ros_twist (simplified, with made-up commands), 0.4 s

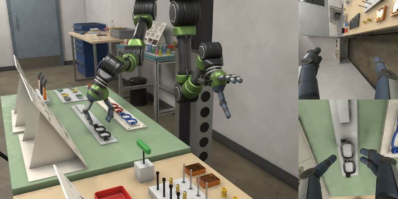R 542 309 943, 0 0 -100, -100 -1 0, 57, tips 0 -38 145, 12 36 146, -12 36 147. L 162 691 1087, 17 94 -31, -5 -31 -95, 126, tips 0 75 145, 12 -74 147, -12 -74 147. Base. Camera 887 1573 1429, -40 -87 -30, -91 42 -2

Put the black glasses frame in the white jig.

right_twist: {linear: {x: 0.001, y: 0.002, z: -0.028}, angular: {x: 0.00, y: 0.00, z: 0.00}}
right_gripper: {position: 0.057}
right_thumb: {thumb_x: 0.000, thumb_y: 0.000, thumb_z: 0.000}
right_index: {index_x: 0.000, index_y: 0.000, index_z: 0.000}
right_middle: {middle_x: 0.000, middle_y: 0.000, middle_z: 0.000}
left_twist: {linear: {x: 0.000, y: 0.000, z: 0.000}, angular: {x: 0.00, y: 0.00, z: 0.00}}
left_gripper: {position: 0.126}
left_thumb: {thumb_x: 0.000, thumb_y: 0.000, thumb_z: 0.000}
left_index: {index_x: 0.000, index_y: 0.000, index_z: 0.000}
left_middle: {middle_x: 0.000, middle_y: 0.000, middle_z: 0.000}
cmd_vel: {linear: {x: 0.000, y: 0.000}, angular: {z: 0.000}}
